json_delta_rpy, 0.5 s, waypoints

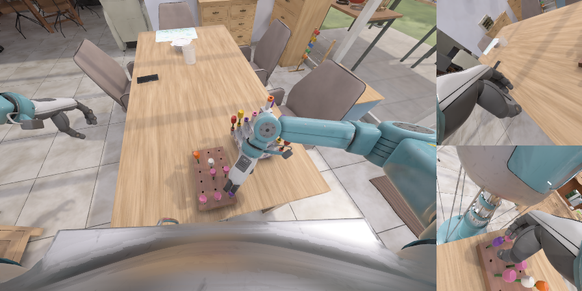R 272 -76 181, 0 0 -100, -72 69 0, 38, tips 15 20 124, 21 73 125, 4 73 125. L 419 401 318, 0 0 -100, -99 10 0, 41, tips 15 -19 124, 21 -75 126, 4 -75 125. Base. Head -2 57. Camera 112 -2 673, 54 -2 -84, -4 -100 0

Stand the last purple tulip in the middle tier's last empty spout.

{"right": {"position": {"x": -17.4, "y": 16.6, "z": -28.0}, "rotation": {"roll": 0.0, "pitch": 0.0, "yaw": 8.5}, "grip": 0.40, "thumb": {"thumb_x": -0.2, "thumb_y": 0.1, "thumb_z": -0.2}, "index": {"index_x": 0.0, "index_y": -0.5, "index_z": -0.1}, "middle": {"middle_x": 0.1, "middle_y": -0.5, "middle_z": -0.1}}, "left": {"position": {"x": 0.4, "y": -0.5, "z": 0.2}, "grip": 0.44, "thumb": {"thumb_x": 0.1, "thumb_y": 0.2, "thumb_z": 0.0}, "index": {"index_x": 0.0, "index_y": -0.6, "index_z": 0.0}, "middle": {"middle_x": 0.0, "middle_y": -0.7, "middle_z": 0.0}}, "base": {"forward": -0.4, "left": 0.5, "turn_left": 0.0}, "head": {"pan": -0.6, "tilt": 0.0}}
